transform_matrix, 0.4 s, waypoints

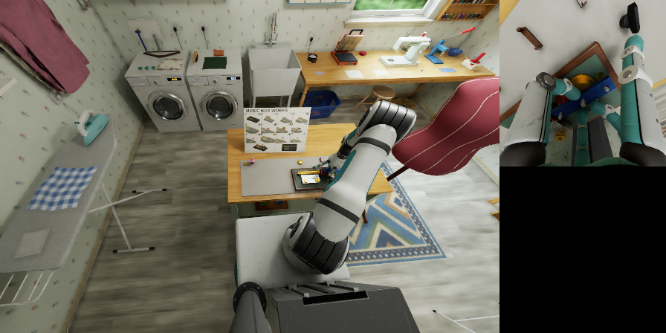R 481 -358 64, -7 0 -100, -100 3 7, 21, tips 0 -20 133, 95 -31 143, 11 14 133, -11 14 132, -97 -31 142. Base. Camera 2 193 941, 53 -5 -84, -9 -100 1
matrix: -0.031 -0.997 -0.070 0.481 -1.000 0.031 0.000 -0.358 0.002 0.070 -0.998 0.064; gripper: 0.021; thumb: 0.000 -0.020 0.133; index: 0.095 -0.031 0.143; middle: 0.011 0.014 0.133; ring: -0.011 0.014 0.132; little: -0.097 -0.031 0.142
base: 0.000 0.000 0.000

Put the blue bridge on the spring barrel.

matrix: -0.031 -0.997 -0.069 0.480 -1.000 0.031 0.000 -0.359 0.002 0.069 -0.998 0.060; gripper: 0.019; thumb: 0.000 -0.021 0.133; index: 0.097 -0.031 0.143; middle: 0.011 0.014 0.134; ring: -0.012 0.015 0.132; little: -0.098 -0.031 0.142
